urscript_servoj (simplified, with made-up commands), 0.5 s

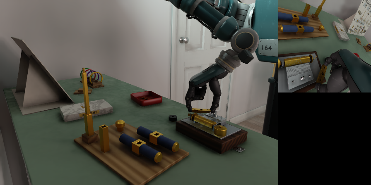R joints 113 15 -125 131 -106 89 -20, 394 -52 898, 1 0 -100, 69 -72 1, 31, tips 15 15 124, 15 78 125, 6 44 70, -10 40 62, -21 40 56. Torso joints 659. Base. Camera 905 354 1143, -55 -79 -29, -82 58 -2
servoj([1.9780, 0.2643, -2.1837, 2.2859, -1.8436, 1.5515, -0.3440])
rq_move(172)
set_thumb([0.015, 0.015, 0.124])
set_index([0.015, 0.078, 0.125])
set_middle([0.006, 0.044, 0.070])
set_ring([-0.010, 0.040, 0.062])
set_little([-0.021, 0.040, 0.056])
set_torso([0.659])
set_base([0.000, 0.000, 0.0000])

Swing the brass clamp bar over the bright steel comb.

servoj([1.9785, 0.1256, -2.0402, 1.9987, -1.3919, 1.6950, -0.0607])
rq_move(211)
set_thumb([0.016, 0.034, 0.121])
set_index([0.017, 0.059, 0.121])
set_middle([0.006, 0.044, 0.065])
set_ring([-0.010, 0.041, 0.057])
set_little([-0.021, 0.041, 0.053])
